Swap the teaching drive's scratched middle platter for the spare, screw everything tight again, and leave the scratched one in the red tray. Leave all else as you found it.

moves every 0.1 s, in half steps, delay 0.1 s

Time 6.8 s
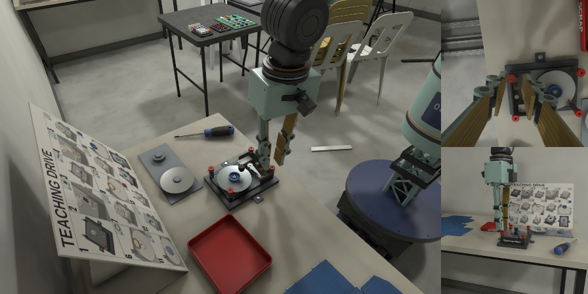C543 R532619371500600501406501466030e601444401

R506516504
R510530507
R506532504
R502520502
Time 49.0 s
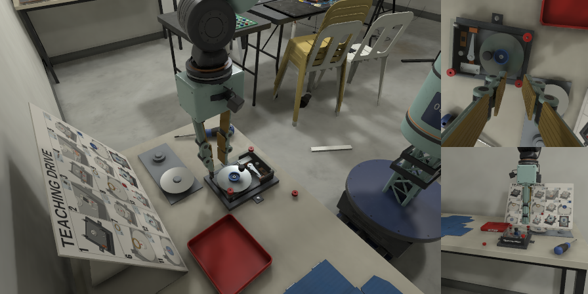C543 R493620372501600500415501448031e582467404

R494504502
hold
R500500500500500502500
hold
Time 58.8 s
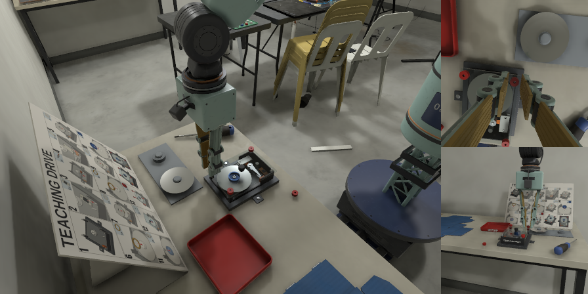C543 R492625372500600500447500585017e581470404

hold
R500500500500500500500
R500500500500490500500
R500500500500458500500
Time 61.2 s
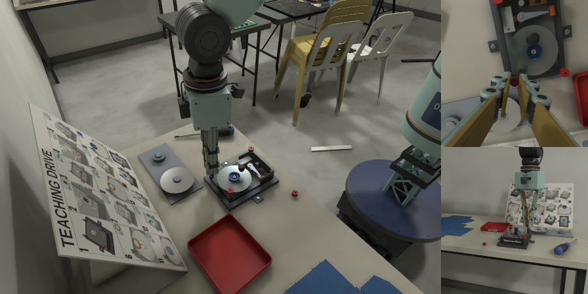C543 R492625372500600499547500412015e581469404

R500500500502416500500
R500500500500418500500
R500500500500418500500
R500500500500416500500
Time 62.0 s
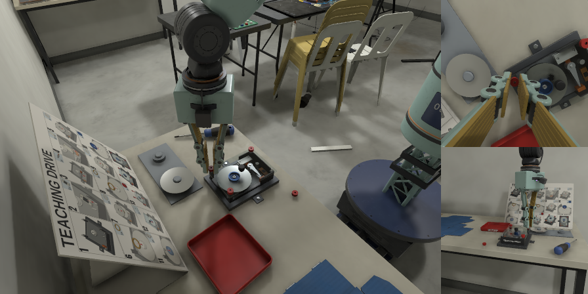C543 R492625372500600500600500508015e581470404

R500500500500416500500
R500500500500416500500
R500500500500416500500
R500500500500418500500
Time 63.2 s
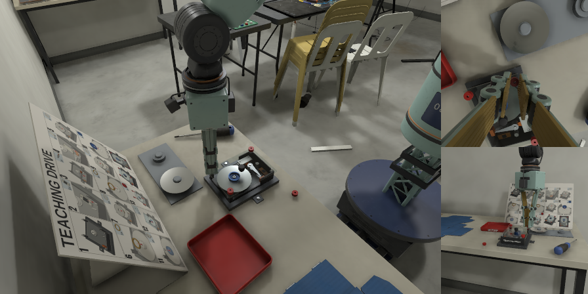C543 R492625372500600500486500599015e581470403

R500502500500500500510
R500502500500500500508
hold
R500500500
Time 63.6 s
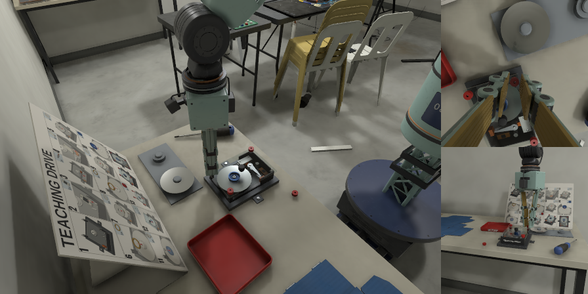C543 R492625372500600500486500599024e581470403

R500498500500504500500
R500498500500532500500
R500500500500564500500
R500500500500580500500
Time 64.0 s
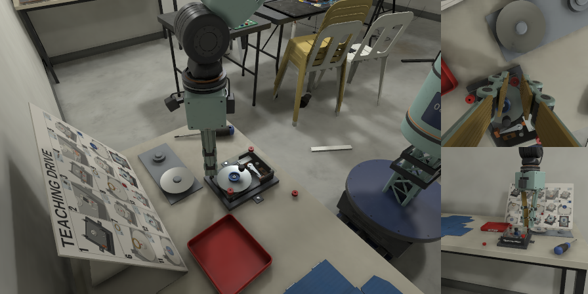C543 R492625372500600500517500599023e581470403

R500500500500584500500
R500500500500584500500
R500500500500584500500
R500500500500584500500
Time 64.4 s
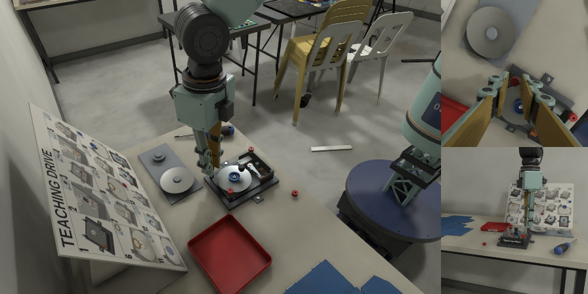C543 R492625372500600500566500575023e581470404

R500500500500582500500
R500500500500582500500
R500500500500582500500
R500500500500584500500
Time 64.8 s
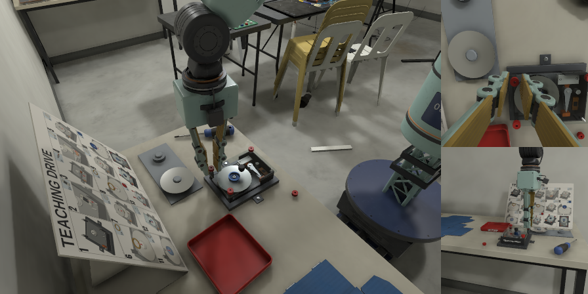C543 R492625372500600500597500524023e581470404

R500500500500584500500
R500500500500584500500
R500500500500582500500
R500500500500582500500
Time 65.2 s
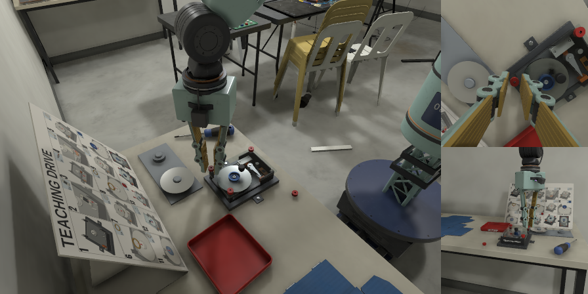C543 R492625372500600500590500456023e581469404

R500500500500584500500
R500500500500584500500
R500500500500582500500
R500500500500582500500
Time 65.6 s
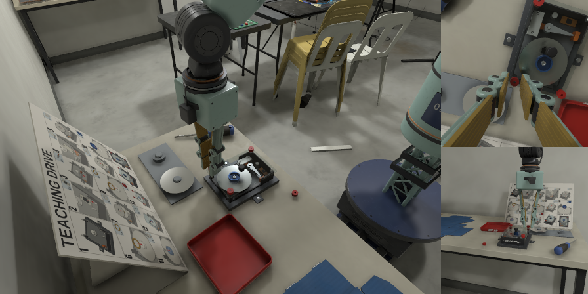C543 R492625372500600500554500416023e581469404

R500500500500584500500
R500500500500584500500
R500500500500584500500
R500500500500582500500
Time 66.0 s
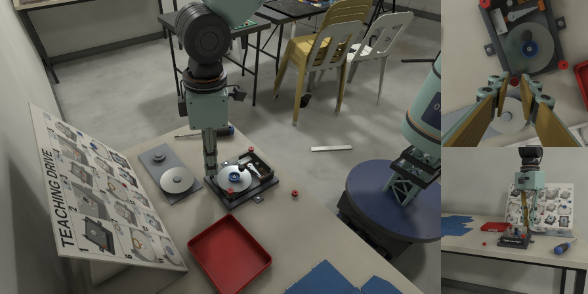C543 R492625372500600500494500400023e581469403

R500500500498582500500
R500500500498584500500
R500500500500584500500
R500500500500582500500
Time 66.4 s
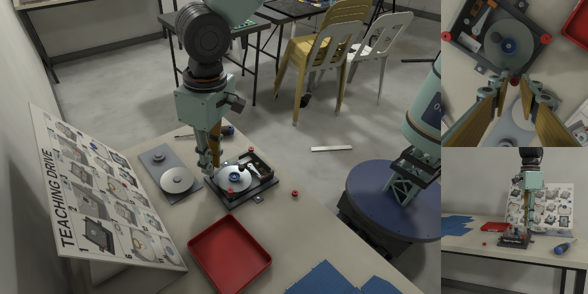C543 R492625372500600500437500422023e581469404

R500500500500582500500
R500500500500584500500
R500500500500584500500
R500500500500582500500
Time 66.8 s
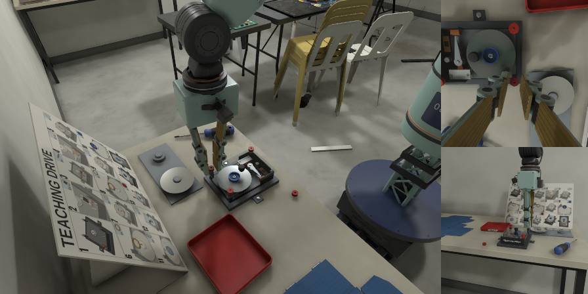C543 R492625372500600500404500473023e581469403

R500500500500582500500
R500500500500584500500
R500500500500584500500
R500500500498582500500
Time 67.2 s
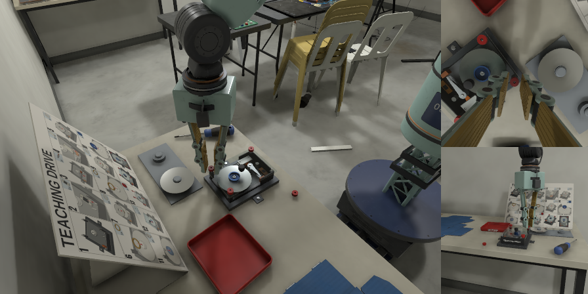C543 R492625372500600500409500541023e581469403

R500500500498582500500
R500500500500584500500
R500500500500576500485
R500500500500546500500
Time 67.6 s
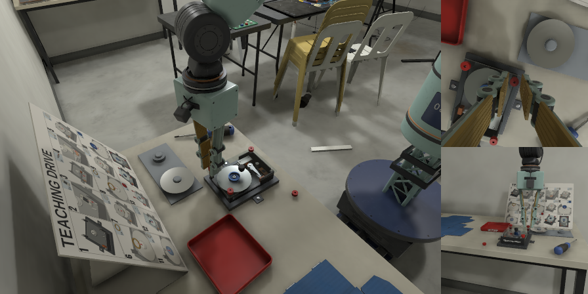C543 R492625372500600500445500584018e581469404

hold
hold
R500500500500490500500
R500500500500462500500
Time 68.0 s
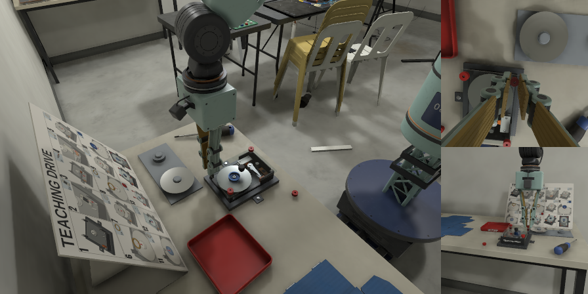C543 R492625372500600500442500582015e581469404

R500500500500432500500
R500500500500418500500
R500500500500416500500
R500500500500418500500
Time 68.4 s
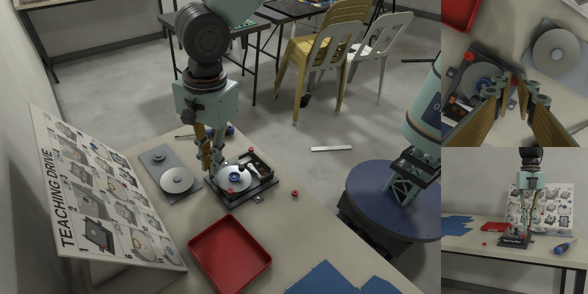C543 R492625372500600500409500542015e581469404

R500500500500418500500
R500500500500416500500
R500500500500416500500
R500500500500418500500
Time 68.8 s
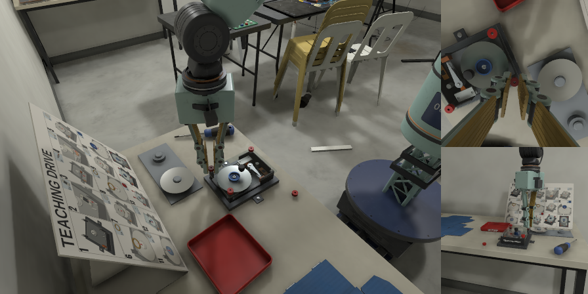C543 R492625372500600500402500482015e581470404

R500500500500416500500
R500500500500416500500
R500500500500418500500
R500500500500418502500
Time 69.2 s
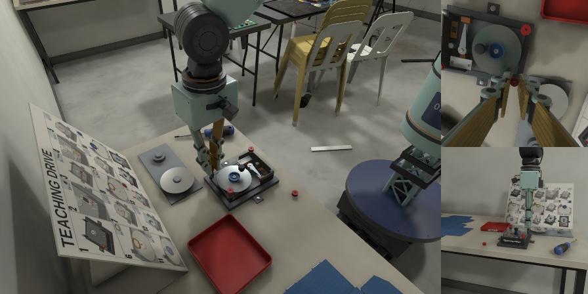C543 R492625372500600500430500428015e581470404

R500500500500416502500
R500500500500416500500
R500500500500418500500
R500500500500418500500
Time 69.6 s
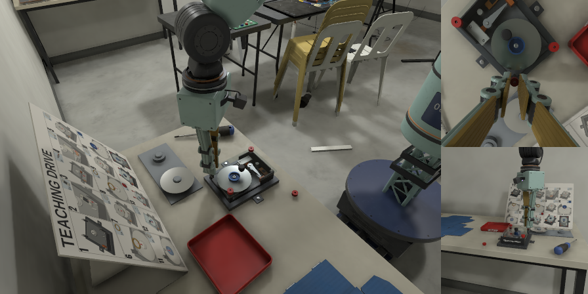C543 R492625372500600500485500401015e581469404

R500500500500416500500
R500500500500416500500
R500500500500416500500
R500500500500416500500
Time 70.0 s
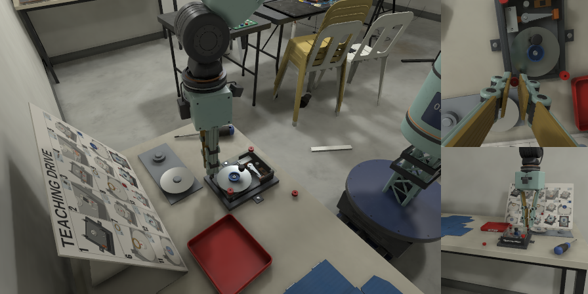C543 R492625372500600500546500411015e581470404

R500500500500418500500
R500500500500418500500
R500500500500416502500
R500500500500416502500
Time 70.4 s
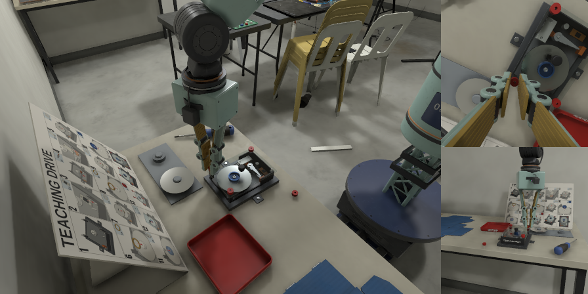C543 R492625372500600500592500461015e581469404

R500500500500418500500
R500500500502418500500
R500500500500416500500
R500500500500416500500
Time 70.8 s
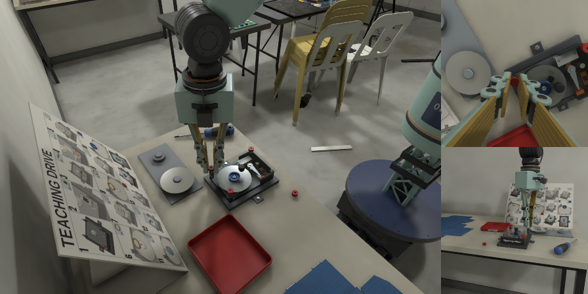C543 R492625372500600500599500514015e581470404

R500500500500418500500
R500500500500416500500
R500500500500416500500
R500500500500418502500
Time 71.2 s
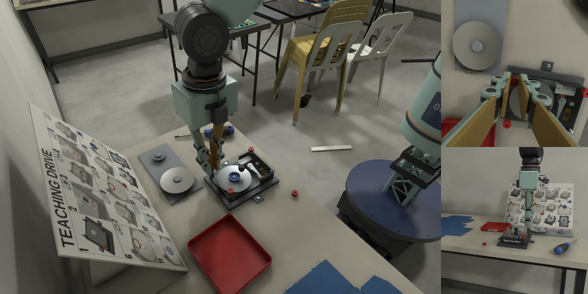C543 R492625372500600500572500569015e581470404

R500500500500418502500
R500500500500416500500
R500500500500416500500
R500500500500416500500
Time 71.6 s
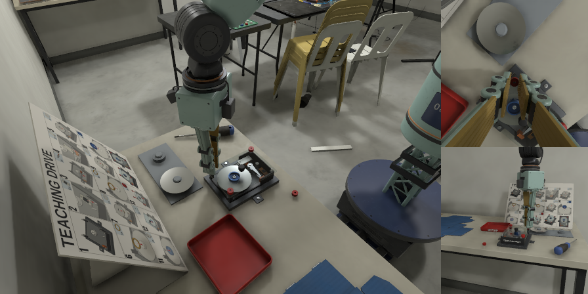C543 R492625372500600500519500598015e581469404

R500500500500430500500
R500500500500462500500
hold
hold
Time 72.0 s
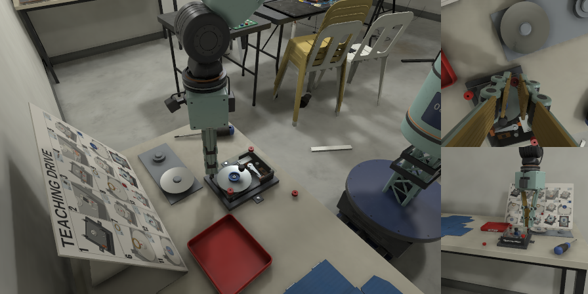C543 R492625372500600500486500599015e581469404

R500500500500500500510
R500500500500500500508
hold
hold
R500500500500502500500
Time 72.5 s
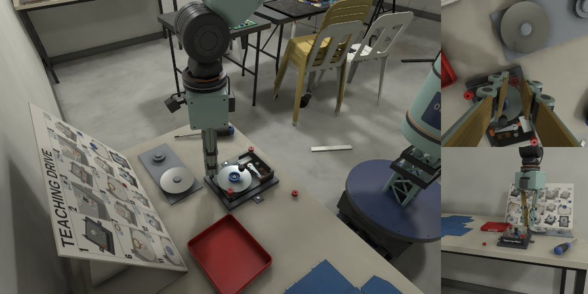C543 R492625372500600500486500599023e581469404

R500500500500528500500
R500500500500560500500
R500500500500580500500
R500500500500584500500
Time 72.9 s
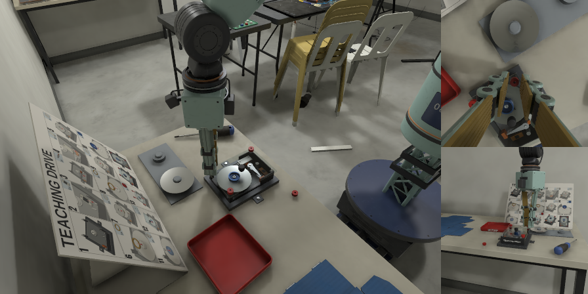C543 R492625372500600500523500597023e581469404

R500500500500584500500
R500500500500584500500
R500500500500584500500
R500500500500582500500
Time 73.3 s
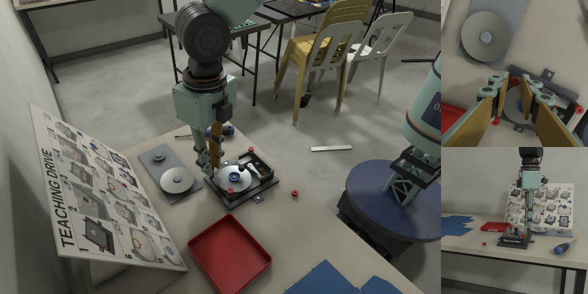C543 R492625372500600500580500560023e581469404

R500500500500582500500
R500500500500584500500
R500500500500584500500
R500500500500582500500
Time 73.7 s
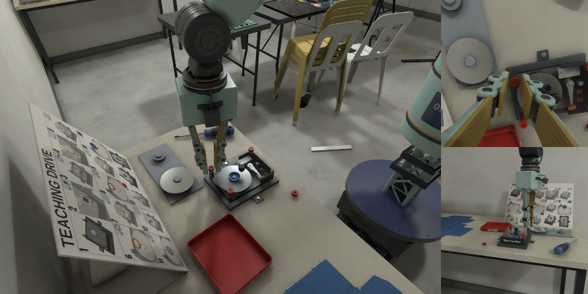C543 R492625372500600500600500509023e581469404

R500500500500582500500
R500500500500584500500
R500500500500584500500
R500500500500582500500
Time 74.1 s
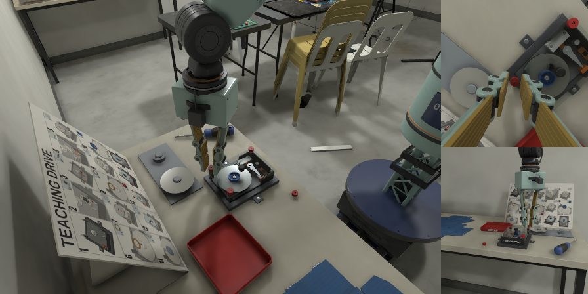C543 R492625372500600500587500450023e581469403

R500500500498582500500
R500500500498584500500
R500500500500584500500
R500500500500582498500
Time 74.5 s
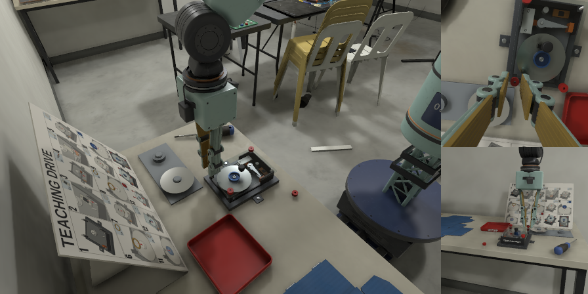C543 R492625372500600500541500409023e581469404

R500500500500582498500
R500500500500584500500
R500500498500584500500
R500500500500582500500
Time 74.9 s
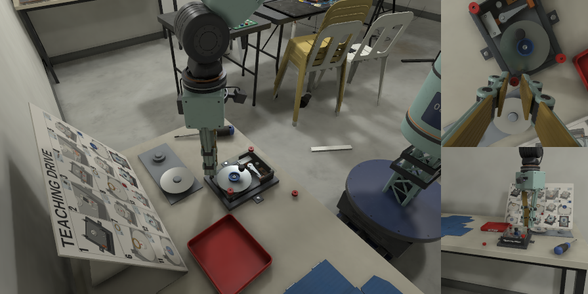C543 R492625372500600500481500402023e581470403

R500500502500582500500
R500500500500584500500
R500500500500584500500
R500502500500584500500
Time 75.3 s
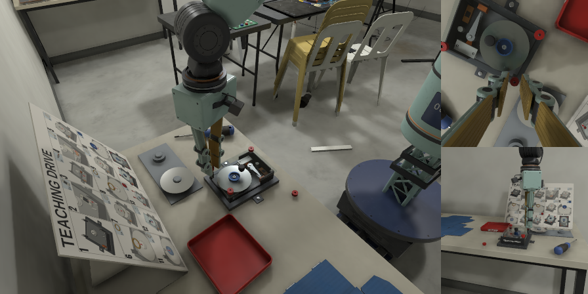C543 R492625372500600500427500431023e581470404

R500500500500582500500
R500500500500582500500
R500500500500584500500
R500500500500584500500
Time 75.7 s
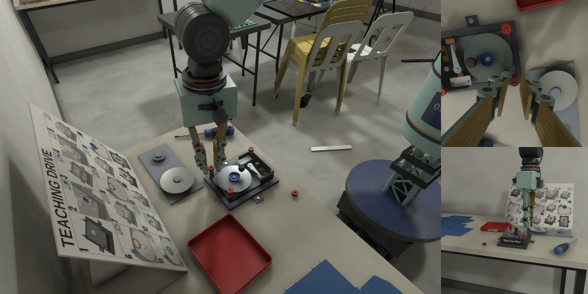C543 R492625372500600500401500486023e581470403

R500498500500582500500
R500500500500582500500
R500500500500584500500
R500500500500584500500
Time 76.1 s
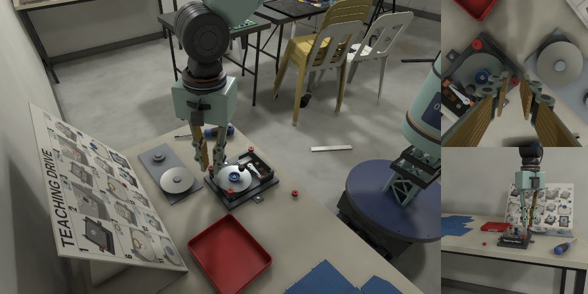C543 R492625372500600500411500546023e581470404

R500500500500582500500
R500500500500576500485
R500500500500550500500
hold
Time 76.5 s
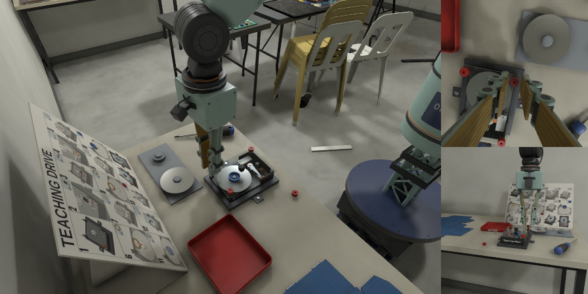C543 R492625372500600500446500584020e581470404

hold
hold
hold
R500500500500494500500
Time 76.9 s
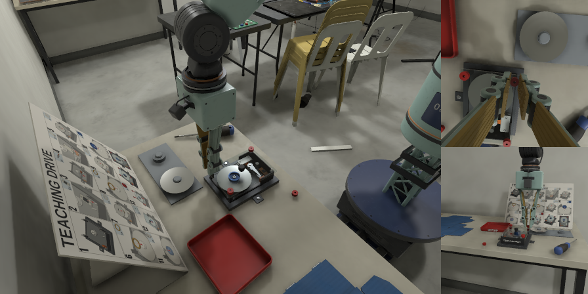C543 R492625372500600500447500585015e581470404

R500500500500466500500
R500500500500434500500
R500500500500418500500
R500500500500416500500
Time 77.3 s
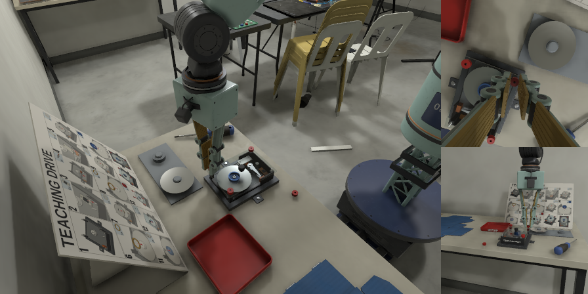C543 R492625372500600500418500557015e581470404

R500500500500418500500
R500500500500418500500
R500500500500418500500
R500500500500416500500
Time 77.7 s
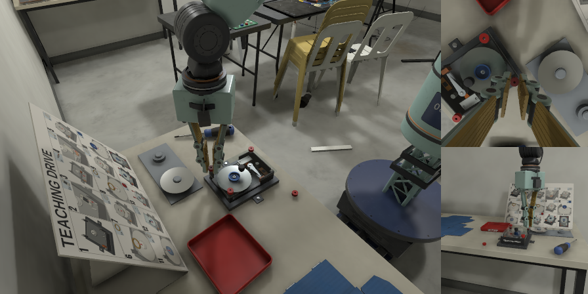C543 R492625372500600500400500499015e581470403

R500500500500416500500
R500500500500418500500
R500500500500418500500
R500500500500416500500
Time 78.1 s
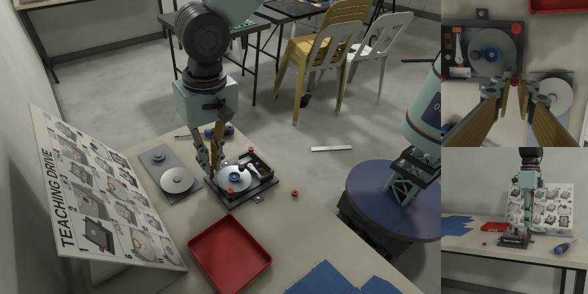C543 R492625372500600500419500441015e581469403

R500500500500416500500
R500500500500416500500
R500500500500418500500
R500500500500418500500
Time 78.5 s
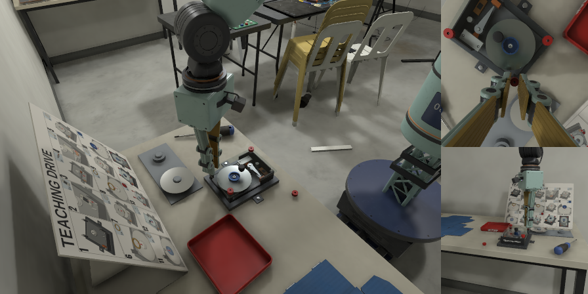C543 R492625372500600500469500405015e581469404

R500500500500416500500
R500500500500416500500
R500500500500416500500
R500500500500416500500
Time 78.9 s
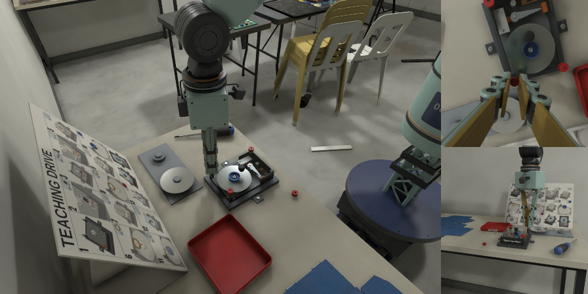C543 R492625372500600500530500405015e581469404

R500500500500416500500
R500500500500418500500
R500500500500418500500
R500500500500416500500
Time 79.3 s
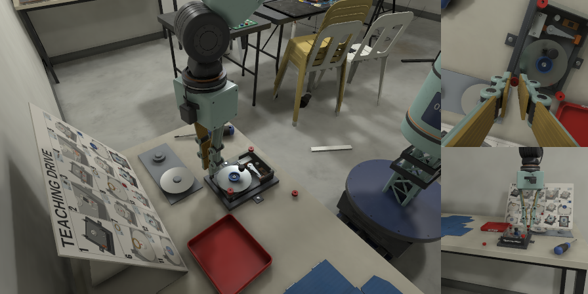C543 R492625372500600500580500439015e581469404

R500500500500416500500
R500500500500418500500
R500500500500418500500
R500502500500418500500
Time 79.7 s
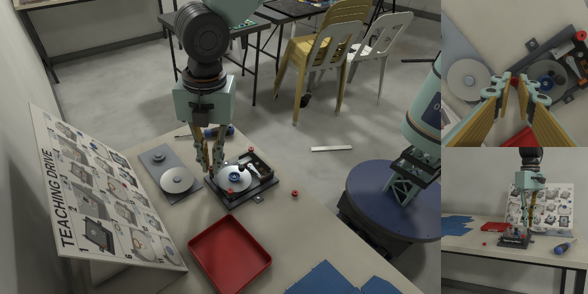C543 R492625372500600500600500497015e581469404

R500502500500416500500
R500502500500416500500
R500502500500416500500
R500502500500416500500
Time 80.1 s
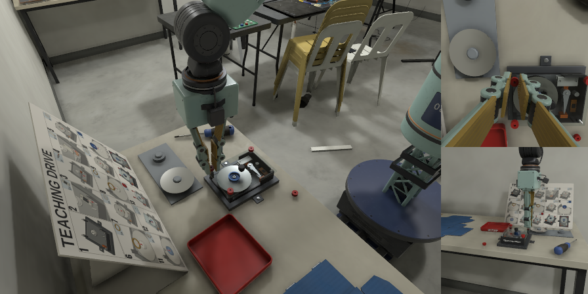C543 R492625372500600500583500556015e581469403

R500502500500418500500
R500502500500418500500
R500502500500418500500
R500502500500416500500
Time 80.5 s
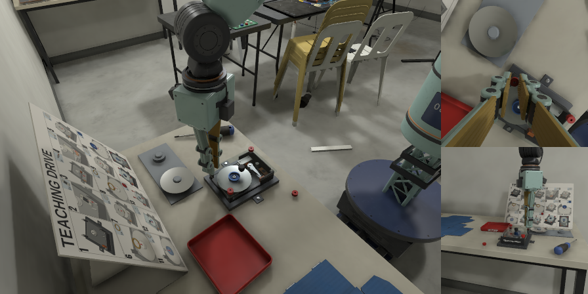C543 R492625372500600500536500593015e581469403

R500502500500416500500
R500502500500426500500
R500502500500458500500
hold
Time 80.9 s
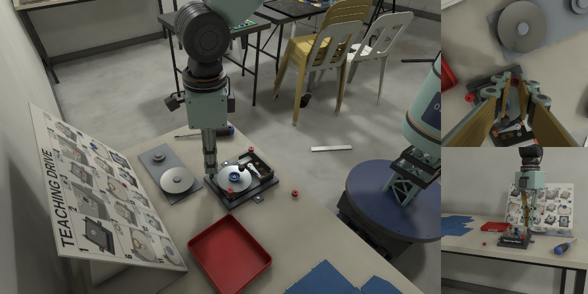C543 R492625372500600500486500599015e581469403

hold
R500502500500500500510
R500502500500500500508
hold
hold
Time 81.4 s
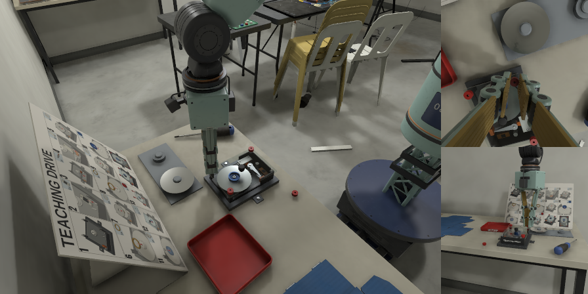C543 R492625372500600500486500599023e581470403

R500500500500502500500
R500498500500526500500
R500498500500558500500
R500500500500578500500
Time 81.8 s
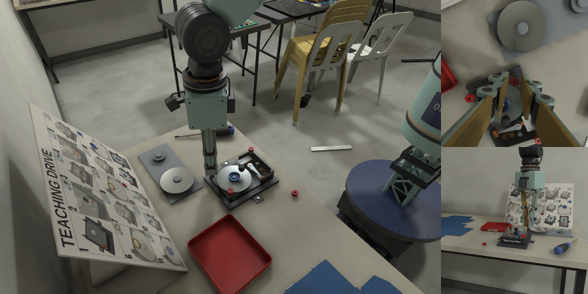C543 R492625372500600500506500600023e581469403

R500500500500584500500
R500500500500584500500
R500500500500584500500
R500500500500582500500
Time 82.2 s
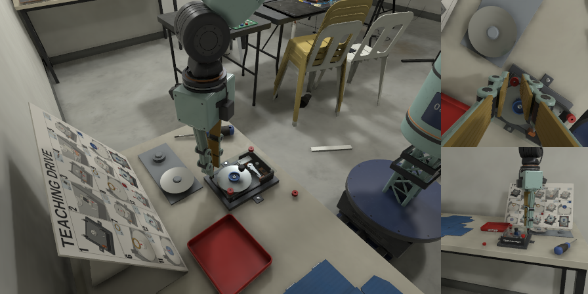C543 R492625372500600500563500578023e581469404

R500500500500582500500
R500500500500584500500
R500500500500584500500
R500500500500582500500
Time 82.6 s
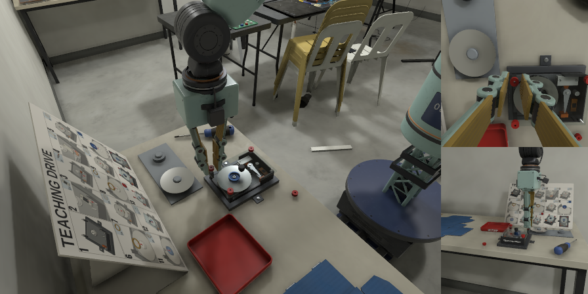C543 R492625372500600500596500526023e581469404

R500500500500582500500
R500500500500584500500
R500500500500584500500
R500500500500582500500
